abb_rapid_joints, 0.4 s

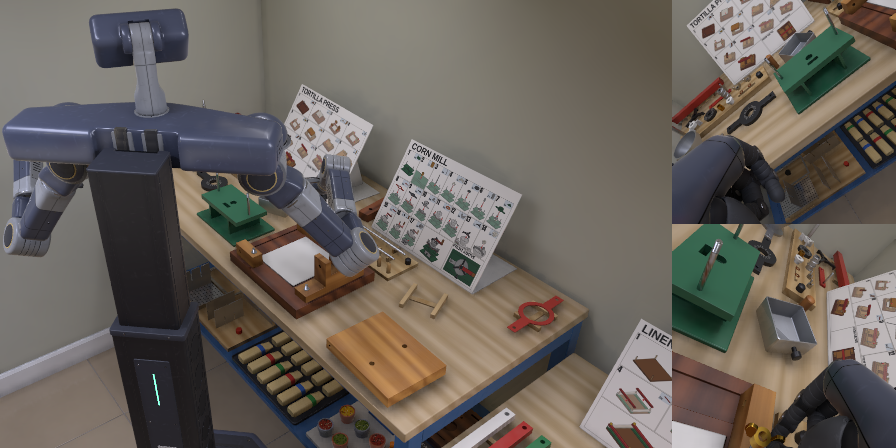R joints 80 43 -84 99 55 -65 -20, 472 -272 114, 0 0 -100, 87 50 0, 0, tips 15 40 123, 17 53 124, 7 45 63, -10 42 56, -22 42 51. L joints 82 39 -48 102 69 -104 -50, 389 367 207, 0 0 -100, -70 71 0, 9, tips 18 -30 107, 18 -64 108, 7 -44 74, -10 -40 66, -21 -39 60. Torso joints 693. Base. Camera -1198 -497 1172, 83 8 -54, 10 -99 1
T_ROB_R: MoveAbsJ [80.3,43.2,-84.4,99.0,55.5,-65.1,-19.5], vmax, fine, tool0;
T_ROB_R: g_MoveTo 0.0;
T_ROB_R: Set_thumb [14.9,39.6,123.3];
T_ROB_R: Set_index [16.6,52.9,124.4];
T_ROB_R: Set_middle [6.8,45.2,63.0];
T_ROB_R: Set_ring [-10.4,42.3,55.9];
T_ROB_R: Set_little [-22.0,41.8,50.7];
T_ROB_L: MoveAbsJ [81.8,38.9,-48.0,101.5,68.7,-104.1,-50.3], vmax, fine, tool0;
T_ROB_L: g_MoveTo 9.1;
T_ROB_L: Set_thumb [17.7,-29.6,106.7];
T_ROB_L: Set_index [17.7,-64.0,108.1];
T_ROB_L: Set_middle [6.5,-43.6,73.9];
T_ROB_L: Set_ring [-10.2,-40.3,66.3];
T_ROB_L: Set_little [-21.2,-38.9,59.6];
Set_torso [692.6];
Set_base [0.0,0.0,0.0];

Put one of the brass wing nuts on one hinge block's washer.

T_ROB_R: MoveAbsJ [83.0,40.6,-83.3,98.8,54.2,-62.9,-17.2], vmax, fine, tool0;
T_ROB_R: Set_thumb [16.5,49.9,119.2];
T_ROB_R: Set_index [18.5,42.7,120.3];
T_ROB_R: Set_middle [6.7,45.2,63.0];
T_ROB_R: Set_ring [-10.2,42.1,56.1];
T_ROB_R: Set_little [-21.4,41.1,51.2];
T_ROB_L: g_MoveTo 9.3;
T_ROB_L: Set_thumb [17.7,-29.7,107.3];
T_ROB_L: Set_index [17.7,-63.9,108.0];
T_ROB_L: Set_middle [6.5,-43.7,74.1];
T_ROB_L: Set_ring [-10.3,-40.3,66.3];
T_ROB_L: Set_little [-21.4,-39.2,59.4];
